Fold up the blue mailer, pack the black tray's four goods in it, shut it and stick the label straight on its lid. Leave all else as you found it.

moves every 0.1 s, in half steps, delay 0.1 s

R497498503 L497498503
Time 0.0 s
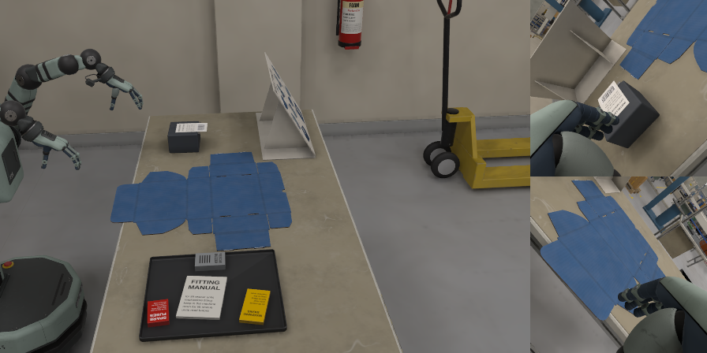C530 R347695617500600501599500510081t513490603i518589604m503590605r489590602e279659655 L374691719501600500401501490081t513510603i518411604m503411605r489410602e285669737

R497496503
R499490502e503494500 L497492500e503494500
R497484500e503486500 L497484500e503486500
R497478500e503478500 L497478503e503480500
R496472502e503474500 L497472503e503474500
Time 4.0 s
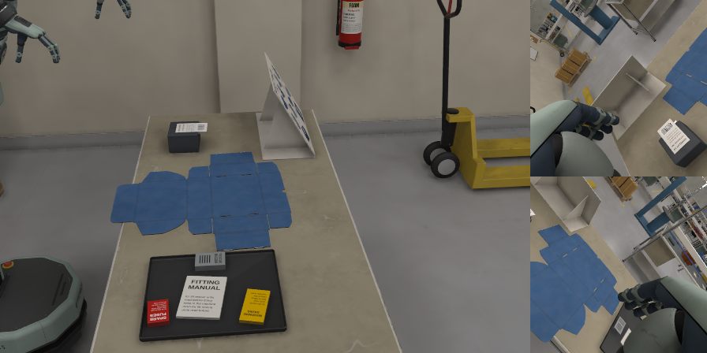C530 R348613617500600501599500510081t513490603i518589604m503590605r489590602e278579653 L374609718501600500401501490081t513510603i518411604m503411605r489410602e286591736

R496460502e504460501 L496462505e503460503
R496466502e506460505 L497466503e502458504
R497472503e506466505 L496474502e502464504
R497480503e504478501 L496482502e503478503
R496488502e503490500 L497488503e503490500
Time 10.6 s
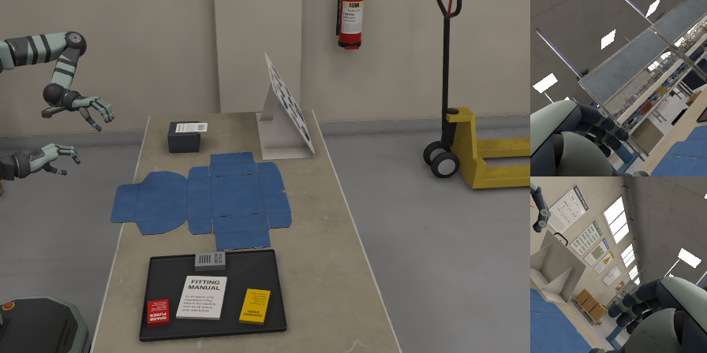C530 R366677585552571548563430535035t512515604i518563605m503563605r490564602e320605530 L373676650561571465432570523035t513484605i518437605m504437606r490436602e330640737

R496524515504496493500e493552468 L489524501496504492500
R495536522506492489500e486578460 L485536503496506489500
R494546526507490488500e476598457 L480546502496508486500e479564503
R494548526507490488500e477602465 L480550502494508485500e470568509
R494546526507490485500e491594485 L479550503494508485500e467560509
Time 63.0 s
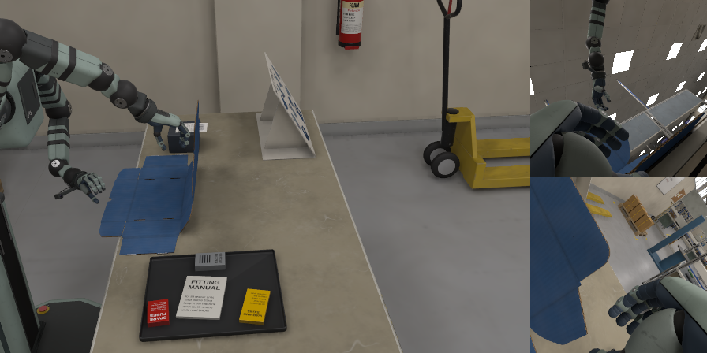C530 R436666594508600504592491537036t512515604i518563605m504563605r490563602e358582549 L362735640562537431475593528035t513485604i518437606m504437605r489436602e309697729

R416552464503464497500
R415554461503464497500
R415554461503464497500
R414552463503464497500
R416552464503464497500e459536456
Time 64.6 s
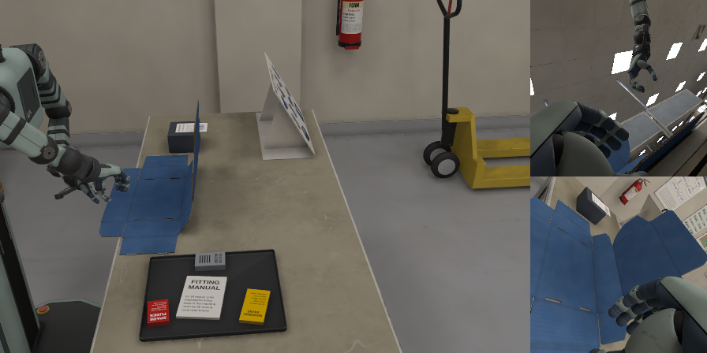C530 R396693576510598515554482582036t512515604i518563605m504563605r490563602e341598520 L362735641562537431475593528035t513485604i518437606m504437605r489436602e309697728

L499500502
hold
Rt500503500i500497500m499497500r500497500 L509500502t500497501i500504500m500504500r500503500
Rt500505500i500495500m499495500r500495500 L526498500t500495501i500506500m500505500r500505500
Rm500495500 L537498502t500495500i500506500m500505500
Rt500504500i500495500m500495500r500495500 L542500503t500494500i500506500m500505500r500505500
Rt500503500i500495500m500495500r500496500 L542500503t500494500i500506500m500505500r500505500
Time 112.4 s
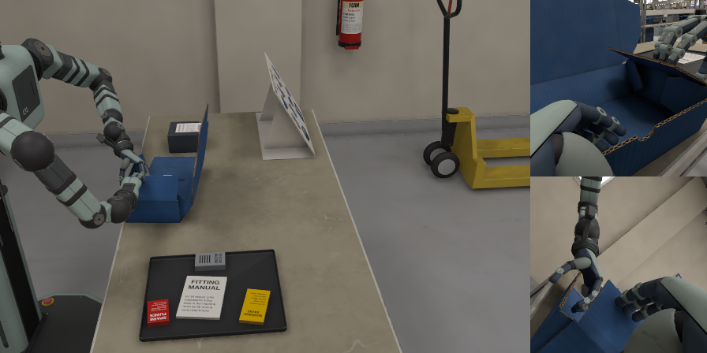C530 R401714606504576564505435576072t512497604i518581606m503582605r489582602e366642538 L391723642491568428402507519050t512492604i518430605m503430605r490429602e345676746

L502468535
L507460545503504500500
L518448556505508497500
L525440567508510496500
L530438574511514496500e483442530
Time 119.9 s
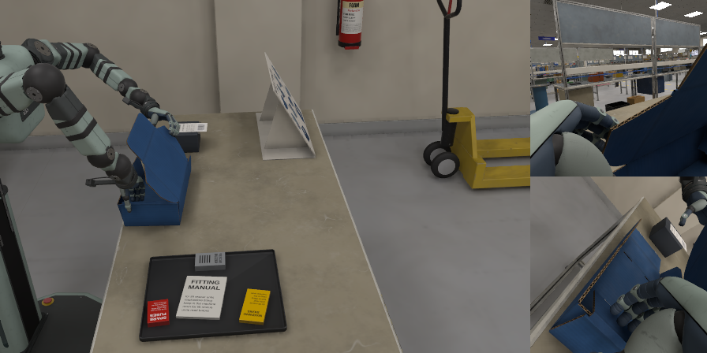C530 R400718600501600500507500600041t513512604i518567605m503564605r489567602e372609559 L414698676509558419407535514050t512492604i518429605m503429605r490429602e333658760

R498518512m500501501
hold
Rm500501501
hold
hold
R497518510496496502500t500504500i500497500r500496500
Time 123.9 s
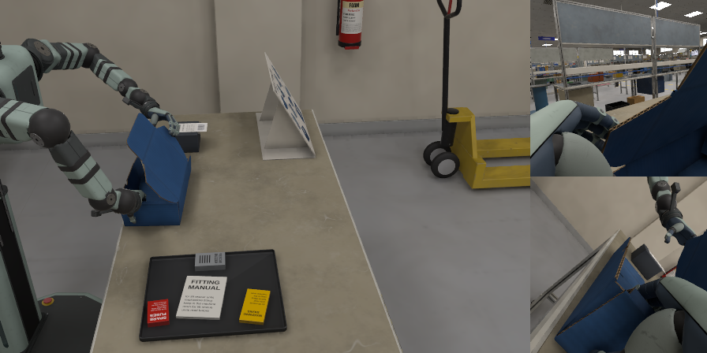C530 R401729603500595530501470595040t512514604i517565605m503566605r490566602e373631550 L414698675509558419407535515050t512492604i518429605m503430605r490428602e333658760

R495510503463502501500t503521496
R494512501463502501500t503523495i500487498m500495499
R496514499466500503500t503524494m500494499
R496518499469500503500t503525493r500497500 Lm500499500
R494518501470500501500t502527492i499488498
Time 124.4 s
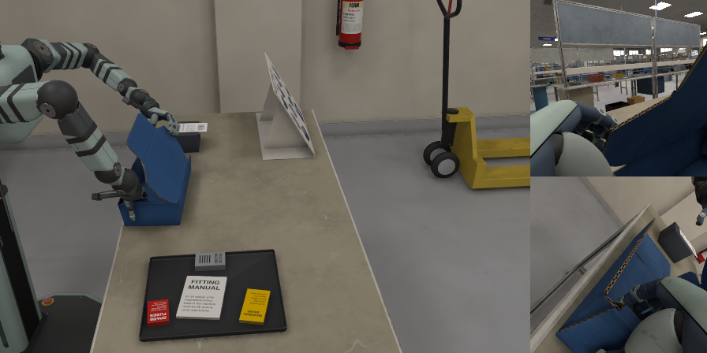C530 R401728604501600502501498600038t513514605i518563604m503565604r489563601e377619563 L413698676509558419407535514050t512492604i518429605m503429605r490428602e333658760

R494518501476502501500
R494518498483502502500t502530492i499486498 Lm500501500
Lm500501500
hold
hold
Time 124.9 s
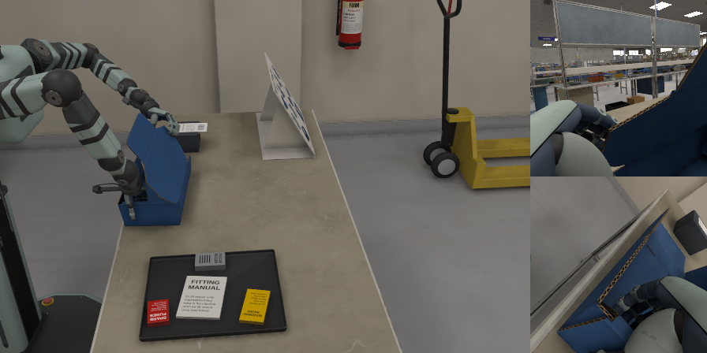C530 R401728605501600491501509600039t513513604i517563604m503565604r489563601e378616569 L413698675509558419407535515050t512492604i518429605m503429605r490428602e334658760

R496520499
R496520499490502502500t503532490i500485497m501493499r501497500
R496518499495502503500
R495518496500500503500t503534489i500484497
R495514496512500502500
R494512495522500502500t503535488i499483496m500492499r500496500
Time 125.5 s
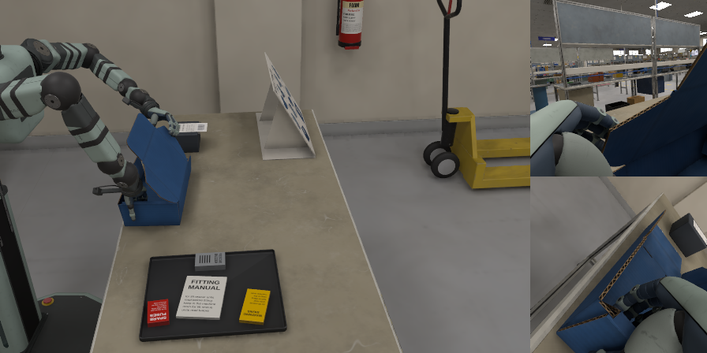C530 R401728605501600496501504600039t513513604i518563604m503565604r490563602e378617567 L413698676509558419407535515050t512492604i518429605m503429605r490428602e334658760

R494510495527500502500t503536488i499482496
R494508495530500501500t503536487m500491498
R495508496530500501500t504536487i500480495r501494499
R496506499527500502500
R496506502526500500500t505535486i499479494m501491498r500493499
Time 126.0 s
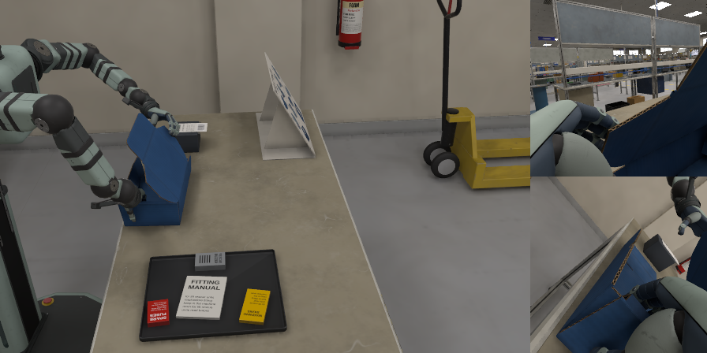C530 R401728603500598521501479598034t512517603i518563605m503564604r490564602e375626555 L413698675509558419407535515050t512492604i518429605m503429605r490428602e333658760

R496508502521500499500
R496508505513500500500t505536485i499478493m500491497r500493498
hold
R496508507504500501500
hold
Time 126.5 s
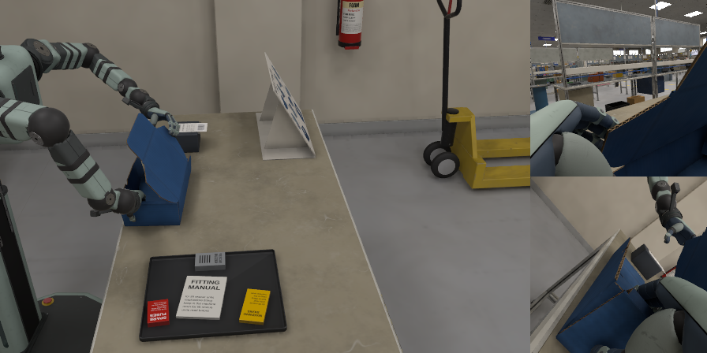C530 R401728602500595531501469595032t512519603i518563605m503564604r489563602e373632549 L413698675509558419407535515050t512492604i518429605m503429605r490428602e333658760

hold
R495508512489500501500
R496510515474500500500e513470531
R496512515469500500500e516464544
R494514513467500502500t505537484i499479494r500495500e518466554
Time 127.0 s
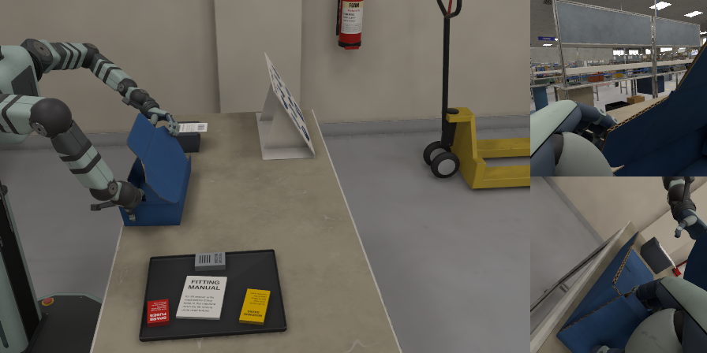C530 R401728603501598519501481598032t512518603i518561604m503562603r489561601e374627553 L413698675509558419407535515050t512492604i518429605m503429605r490428602e333658760

R495518509467500502500
R495520506467502502500
R495520506470502501500t505539484i500483496m501494500r500497500
R496520507472500503500t504538485i500485497m501495501r500498500
R495520506480500502500t504537486i500486497m500496501
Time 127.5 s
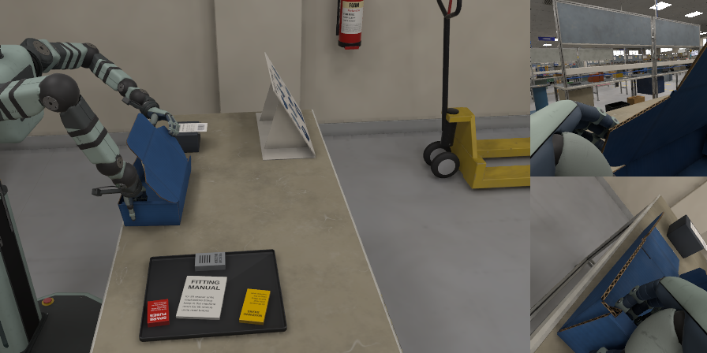C530 R401728604501600494501506600034t512514605i518559603m504561602r489559601e377617565 L413698676509558419407535515050t512492604i518429605m503429605r490428602e334658760

R495518503t504536487i499486497
Rt503535488i499487497m500496500
Rt503534489
Rt504538486i500485497m500495500
Rt505541483i500483496m500493499r501497500
R496518505t505542482i500482495
R495516503496500502500t505542482
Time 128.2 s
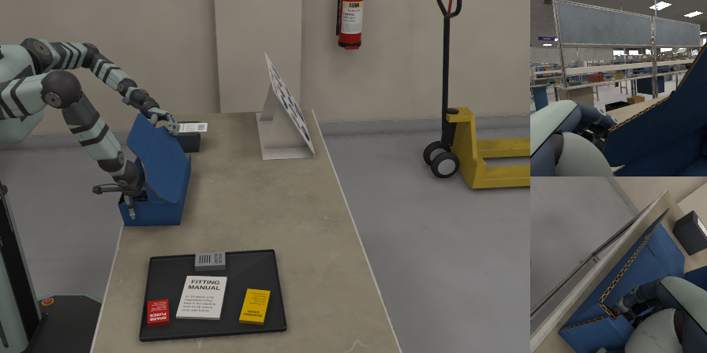C530 R401729605501600492501508600035t512514604i518560604m504562603r489560602e378616568 L413698675509558419407535515050t512492604i518429605m503429605r490428602e334658760

R495516503503500503500
R494514501513500503500
R494510501523500501500
R494508501527500502500
R494506501530500501500
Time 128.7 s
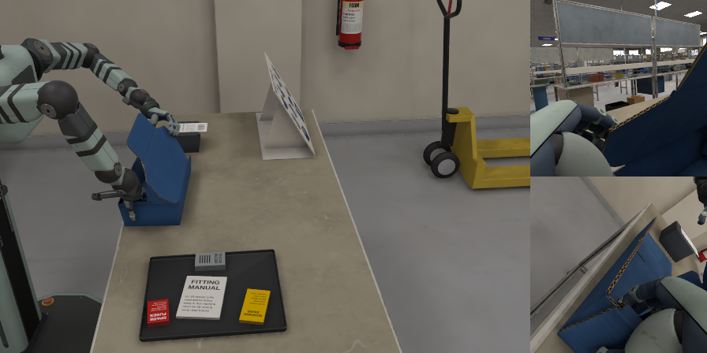C530 R401729604501600506501494600033t512516604i518560604m504562604r490561602e377620562 L414698675509558419407535515050t512492604i518429605m503429605r490428602e334658760

R493506502531500500500
R496506502528500500500t504537484i498479494m500491497r500494498
R495504503526500500500
R496506505523500501500t505535485r500492498
R497506503
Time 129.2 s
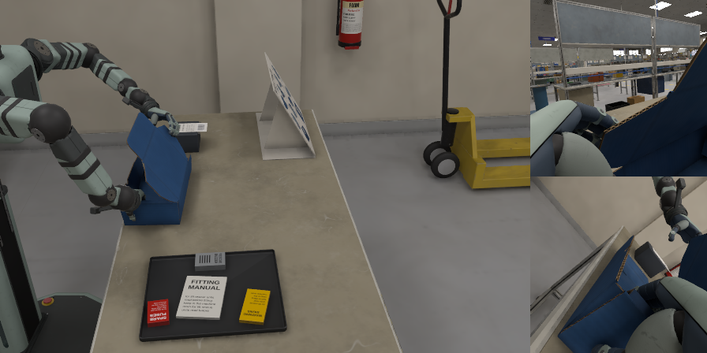C530 R400728603500596528501472596030t512520603i517561605m503562604r489562602e374630551 L413698675509558419407535515050t512492604i518429605m503429605r490428602e333658760

R496506505507500501500
R498506506t505533486i500478492
hold
hold
R498508506487500500500
R498508506472500500500
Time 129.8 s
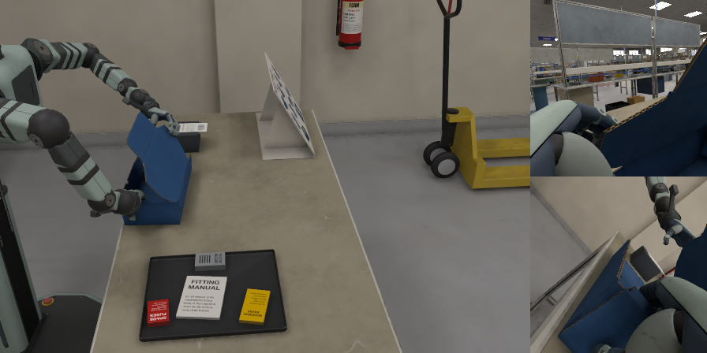C530 R400728603500594533501467594029t512520603i516561605m503562604r489562602e373633549 L413698675509558419407535515050t512492604i518429605m503429605r490428602e333658760

R498510506464502499500
R499514504463502501500
R499516502466502500500t505535485i501481494m500493499r500496499
R498518499469502500500i501483495m500495499r500499500
R498518499470500501500t504535486i501485497m500496500r500500501
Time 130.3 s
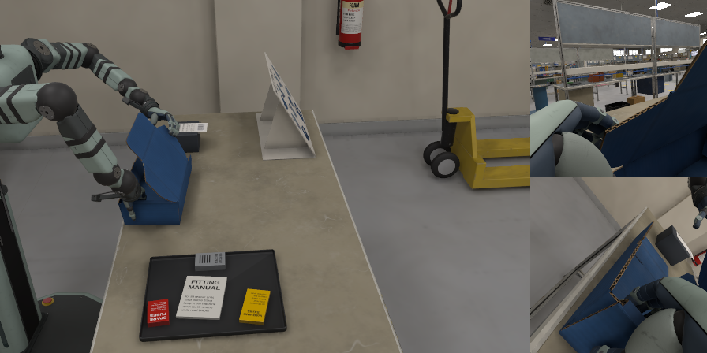C530 R400728605501600505501495600029t512518604i516558603m503560603r489559601e377620562 L413698676509558419407535514050t512492604i518429605m503429605r490428602e333658760

R499518502472500503500t504533488i500487498m500497500
R497518500480502502500t503531489i500488498 Lm500501499
Rt503530489m500496500r500499500
Rt503530490i499488498m500497500
Rt503529490
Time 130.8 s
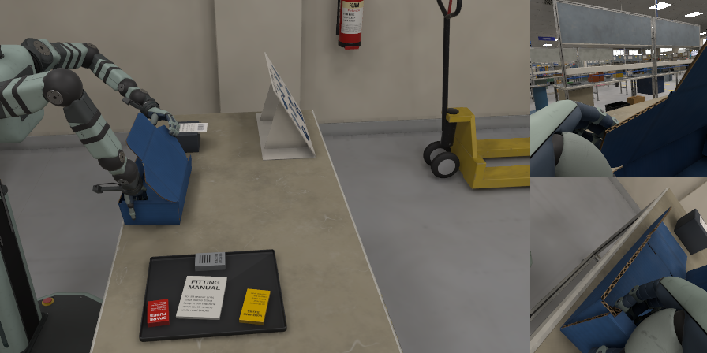C530 R401729605501600490501510600032t513516604i518560604m503561603r489560602e378616570 L413698676509558419407535515050t512492604i518429605m503429605r490428602e334658760

Rt503535486i499485496m500495499
R497516497t504538483i500482495m501493499r500498499 Lm500500501
Rt504539483
R497514497499500502500r500497499
R495512496507500501500i499482495r501495499
R497510495517500501500
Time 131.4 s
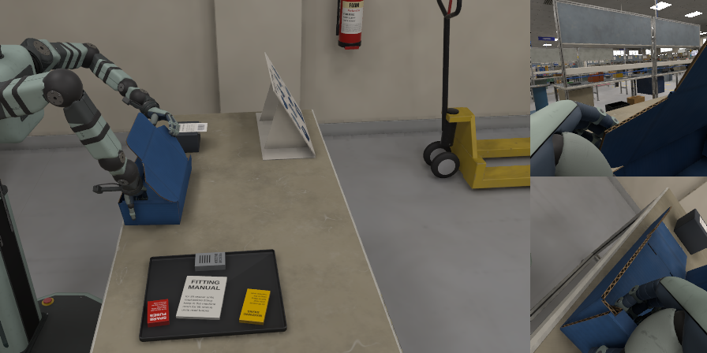C530 R401729605501600491501509600032t513517604i518560604m504562603r489560601e378616569 L413698676509558419407535515050t512492604i518429605m503429605r490428602e334658760

R495508493524500502500e494536451
R495506493528500500500e490542446
R495504496531500500500i499480494m500492498r500494499e491552448
R497504497530500501500t505535485
R497504500530500501500
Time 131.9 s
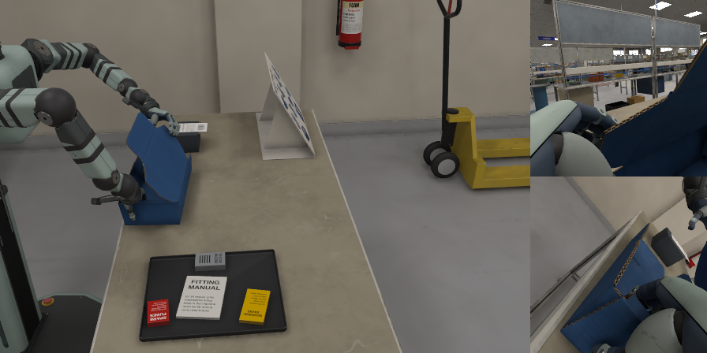C530 R400729604501599514501486599029t512520603i517561605m504562604r490561602e376624556 L414698675509558419407535515050t512492604i518429605m503429605r490428602e333658760

R497504500526500500500
R497504503521500499500
R497504503514500499500t505532486i501479493m500491497r500492498
hold
hold
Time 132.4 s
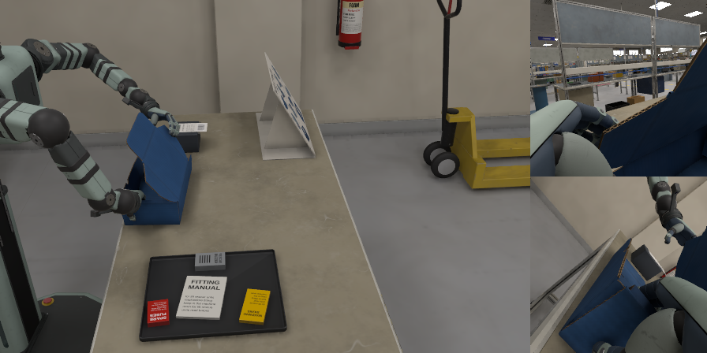C530 R400728603501595532501468595027t512522603i517561605m504562604r489561602e373632549 L414698675509558419407535515050t512492604i518429605m503429606r490428602e333658760

R501504508499498502500t503524492i500483496m500493498r500494499
R502502510496498502500t501509498i499494499m500498499r500498500
R501502511493498499500t499500500i499500500m500501500r500501500
R501504511490500500500t499500500i499501500
R501508508492500501500m500501500r500502500 Lm500501499
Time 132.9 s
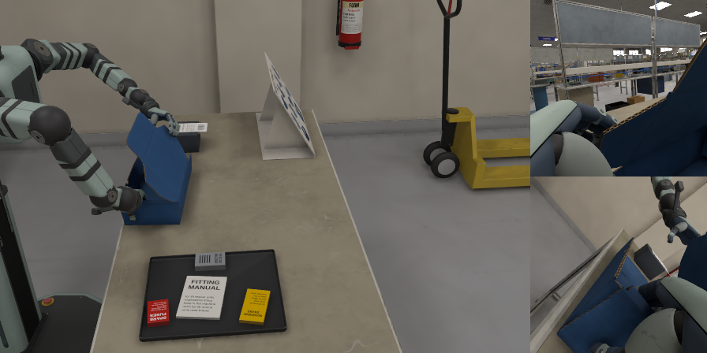C530 R401728603500596528499472596030t513519603i517561605m504562604r489561602e374630551 L413698675509558419407535515050t512492604i518429605m503429606r490428602e333658760

Rt499502499i500501500m500502500r500502500
R499504502498500499500t500501499i500503500m500504500r500504500
Rt499500499i500505500m500505500r500504500
Lm500500501
Rm500501500
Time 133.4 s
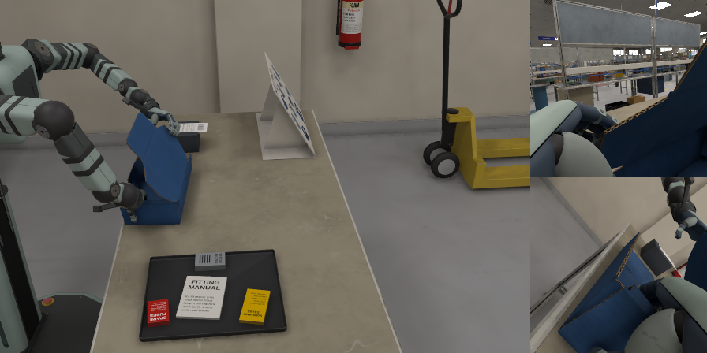C530 R401729604500597524500476597038t513516603i517566605m504567604r489566602e375629553 L414698676509558419407535515050t512492604i518429605m503430605r490428602e333658760

hold
hold
R499508502t500502499
R499516502i501499499
R499518502
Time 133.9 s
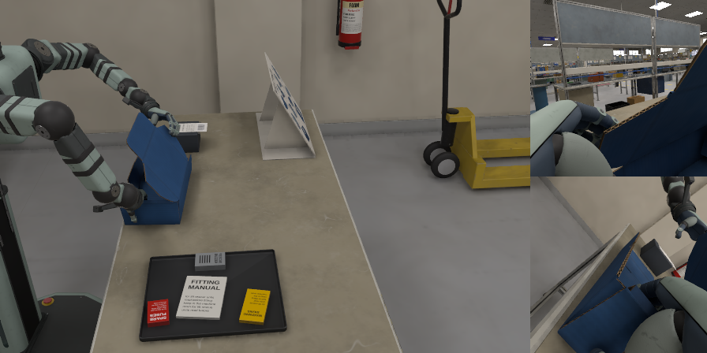C530 R401730605500597524500476597041t512515602i517568605m504568604r489567602e375630553 L414698676509558419407535515050t512492604i518429605m503429606r490428602e333658760

R497516503t500503500
R497512503t500504500i500499500m500499500
R497512503t500505500
R497516503t500506500i499498501
R496518502t501507499
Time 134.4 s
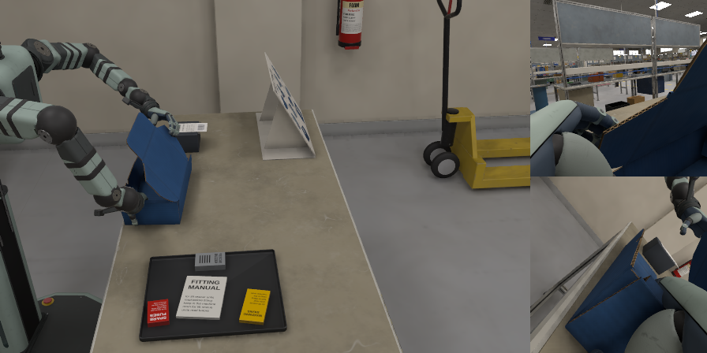C530 R401733605500597524500476597042t512514602i518568604m504568604r489567602e376633554 L413698676509558419407535515050t512492604i518429605m503429606r490428602e333658760

R496518502t501508499 Lm500500499
Rt501509499
R496518502t501510498
Rt501511498
hold
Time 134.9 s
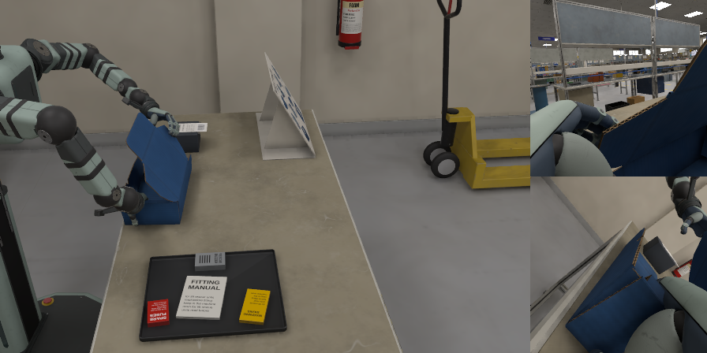C530 R402733605501597523500477597041t513514602i517567605m504568604r489567602e376633554 L413698675509558419407535515050t512492604i518429605m503429605r490428602e334658760

Rt501511498
Ri500507500m500507501r500507500
Ri499506501m500518501r501516500
Ri500518498m500518500r500518499
Ri501518497m500518498r499518497
Ri503518496m500518496r498517495
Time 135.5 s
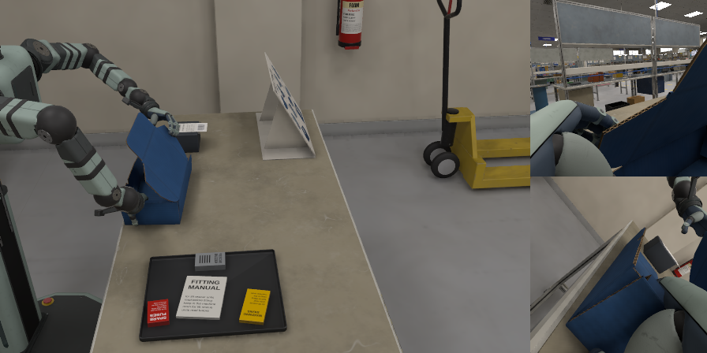C530 R402733605501597523500477597053t513515602i517577606m504583605r490581603e376633555 L413698675509558419407535515050t512492604i518429605m503429605r490428602e334658760

Ri503517493m500518495r498517494
Ri502516492m500517493r498517492
Ri501514491m500513494r499514492
Ri501514490m500509496r499511493
Ri501511491m500506498r499508495
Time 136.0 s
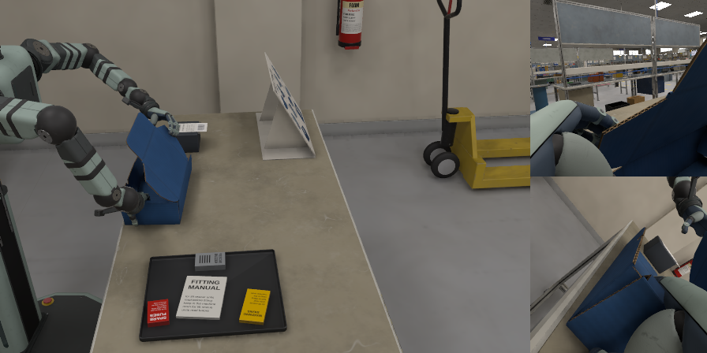C530 R402733605501597523500477597077t513515602i520603597m503607599r487606594e376633555 L413698675509558419407535515050t512492604i518429605m503429605r490428602e334658760

Ri500507494m500505498r499505496
Rm500505498r500503497
Rm500505498
Rm500505498
Rm500505497r500501500 L499498504
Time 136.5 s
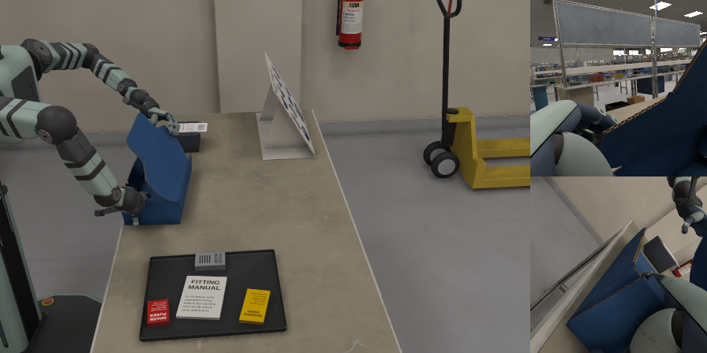C530 R402733605501597523500477597081t513515601i520616587m503618594r486617586e376633555 L413698675509558419407535515050t512492604i518429605m503429605r490428602e334658760

L498484522
L495470540
Rt501511499 L495464550
L495466547
L497480529
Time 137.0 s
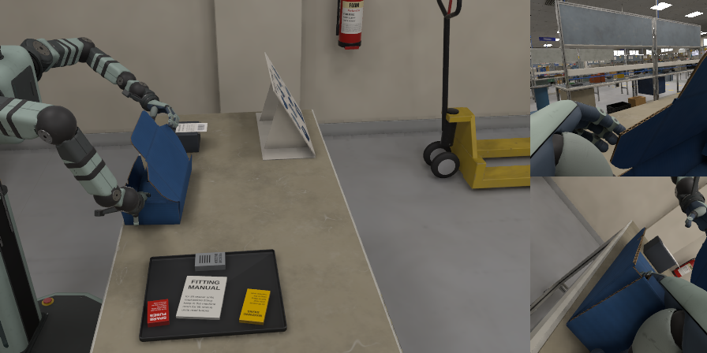C530 R402733605501597523500477597081t513515601i520616587m503623591r486618586e376633555 L412692683509558419407535514050t513492604i518429605m503429605r490428602e329652763

hold
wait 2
L500500500
hold
L500500503
hold
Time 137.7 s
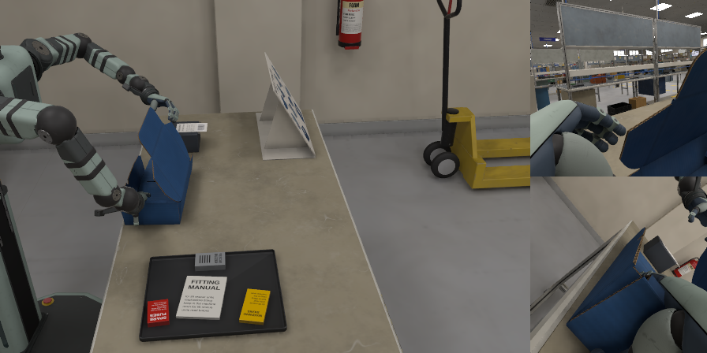C530 R402733605501597523500477597081t512515601i520616587m503623591r486618586e376633555 L412690687509558419407535515050t513492604i518429605m503429605r490428602e327649764

hold
L502500501
hold
L494502498503502500500t500497501i500501500m500501501r500502500
L461504491520510498500t500494501i500505500m500505501r500505500
L427508482535518498500t500495500m500505500r500505500
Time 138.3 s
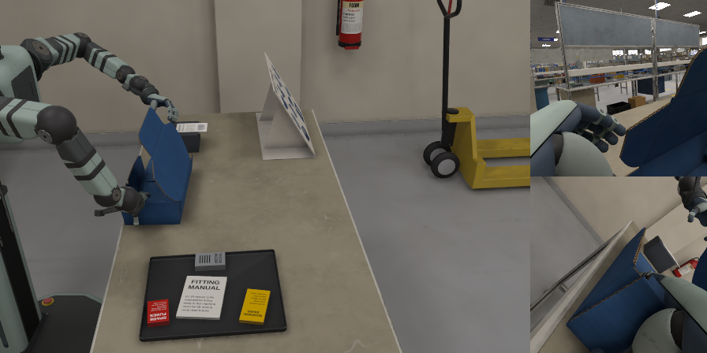C530 R402733605501597523500477597081t512515601i520616587m503623591r486618586e376633555 L411690687508560421408535517049t513491605i518430605m503429605r490429602e327649764

L412510474541520495500t500496500i500505500m500505500r500505500
L414514466539518491500t500496500i500505500m500505500r500505500
L425522449530512483500t500496500i500505500m500505500r500505500
L440526435517508473500t500496500i500505500m500505500r500505500
L451530424508502465500t500496500i500506500m500505500r500505500
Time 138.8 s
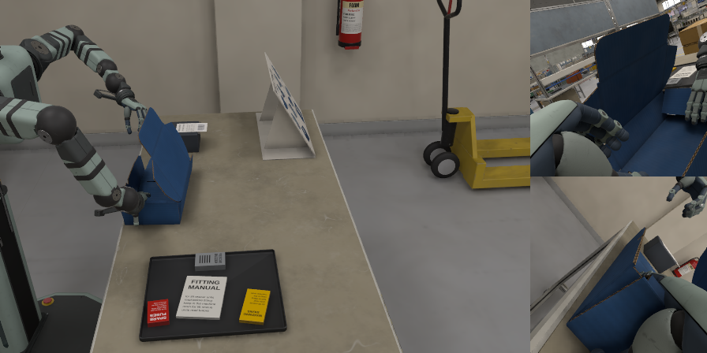C530 R402733605501597523500477597081t512515601i520616587m503623591r486618586e376633555 L389695677507582443416535541033t513484605i518438606m503438605r490438602e321643766

L459532417502498460500t500495500i500506500m500505500r500505500e525584482
L463532415499498460500t500495500i500506500m500505500r500505500e521616468
L465532417499496460500t500495500i500506500m500505500r500505500
L465532420497496459500t500495500i500506500m500505500r500505500
L465534420497496459500t500495500i500506500m500506500r500505500
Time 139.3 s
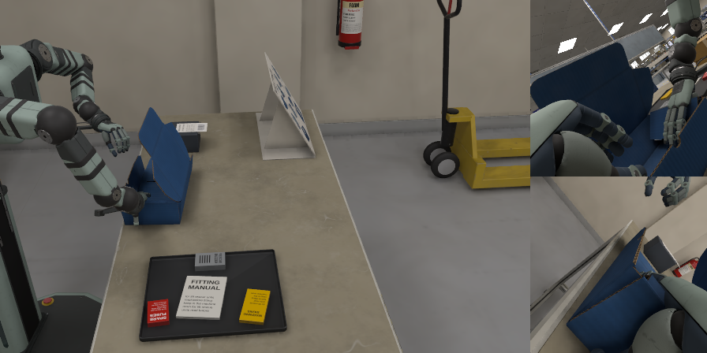C530 R402733605501597523500477597081t512515601i520616587m503623591r486618586e376633555 L379704654536575445432562540018t513477605i518447606m503446606r490445602e326667759

L466534418500494459500t500494500i500506500m500506500r500505500e470620413
L471534419501496462500t500494500i500506500m500506500r500505500e466600410
L481532422500498472500t500494500i500507500m500506500r500505500
L493530430500498482500t500494500m500506500r500505500
L505528437500498490500t500494499r500505500
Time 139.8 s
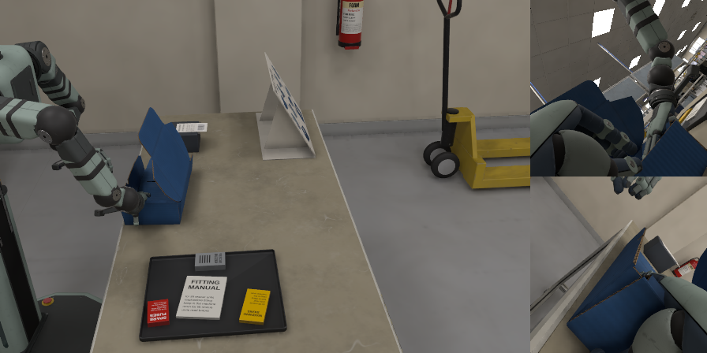C530 R402733605501597523500477597081t512515601i520616587m503623591r486618586e376633555 L372713632560559446454580538001t513469605i518456606m503455606r490453602e320697736

L513526441t500495498i500504499m500502499r500504500
L516524443t502482493i499511496m500505497
L515524445t502478490i498514494m500506496e506524445
L516524446t501488496i499508497m500503499e505522444
L514522449t501499500i498502500m500500501e506516448
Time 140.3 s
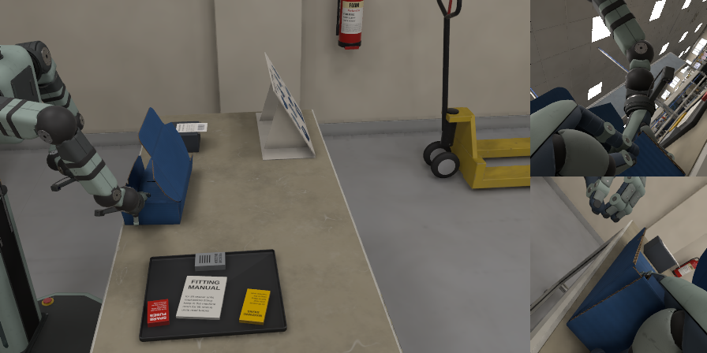C530 R402733605501597523500477597081t512515601i520616587m503623591r486618586e376633555 L376720615562558447456582538000t512461603i520460605m503459604r490458602e322706719

L510512469t501502500i498499500e505508468
Lt501501500
Lt501498499
Lt501496499i500501500
hold
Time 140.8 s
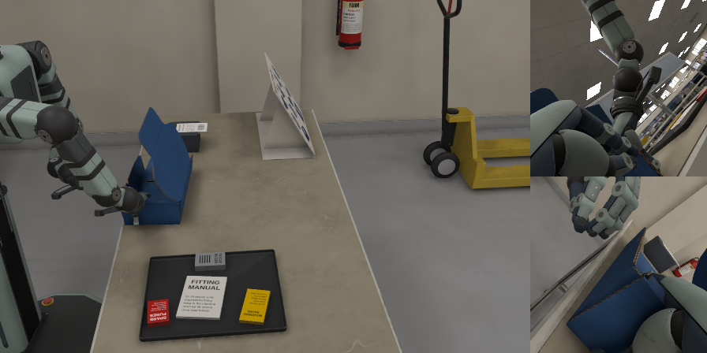C530 R402733605501597523500477597081t512515601i520616587m503623591r486618586e376633555 L378722610562558447456581538000t511465604i518460605m503459605r490458602e323708712

Lt501497499i501500500
L506500502
L516500503m501501499
L523500501
L523500501
